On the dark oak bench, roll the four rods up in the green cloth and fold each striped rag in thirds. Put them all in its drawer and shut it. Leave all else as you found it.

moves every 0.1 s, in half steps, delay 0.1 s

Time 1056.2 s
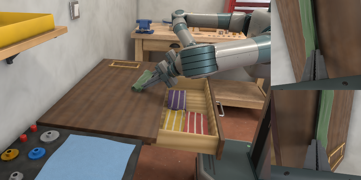C526 R527627558423561519443421524002e573556624 L510627512426560530558580482002e549556413

hold
hold
R501498502500500500510 L503498501500500500510
R501498502500500500505 L503498501500500500505
R500496500498500501506 L501496502
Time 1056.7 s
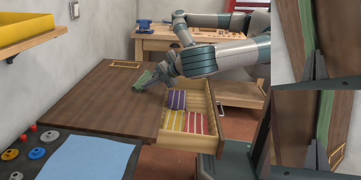C526 R527627558423561519443421524009e573556624 L510627512426560530558580482012e549556413

hold
R502494499500500500504 L501496502500500500510
L501496502
R501496502500500500500
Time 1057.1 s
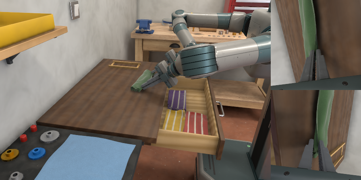C526 R526627558423561519443421524014e573556624 L510627512426560530558580482014e549556413

hold
R501498502
R504498500 L504498500
R508498499499500498500 L508498499499500498500
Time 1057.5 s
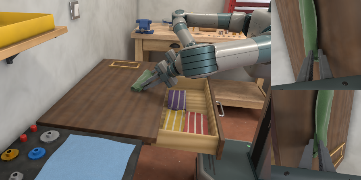C526 R526627558423561519443421524014e573556624 L510626512426560530558580482014e549556413

R514498496 L514498498e498488501
R520498496498500496500 L518498497498500496500e499488503
R524498496498500494500 L523498497498500494500
R526498495500500494500 L526498495498500494500
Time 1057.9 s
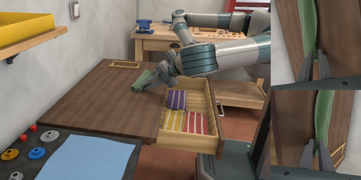C526 R528627557424562518442422524014e573556624 L511627511427561530559579482014e549555413

R524498496499500492500 L526498495497500493500
R524498496499500492500 L524498496499502492500
R521494498497500488500 L520494496497502488500
R519490499496502484506 L518490497496502484506
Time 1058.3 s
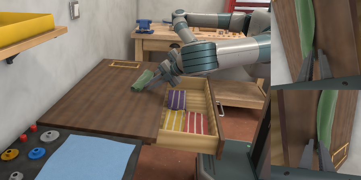C526 R532627556427565518439425525014e573556624 L515627511430565529562576481014e549553413

R516482497495502478500 L516480497494502476500
R514474498495500472500 L517474499493502473500
R514468496493500468500 L514466498491502469500
R514464498492500466505e515450520 L514466498491502469505
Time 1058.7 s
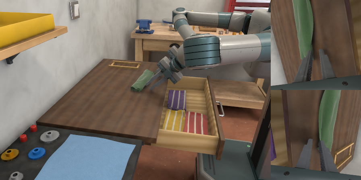C526 R534624556436575516430434527020e574550627 L518624510439574528571567477020e551544412

R513468499492500471500 L513468499494502470500
R510472498494500476500 L511472500496502476500e508452503
R507480497496500484500 L507480501497502484500
L504488500
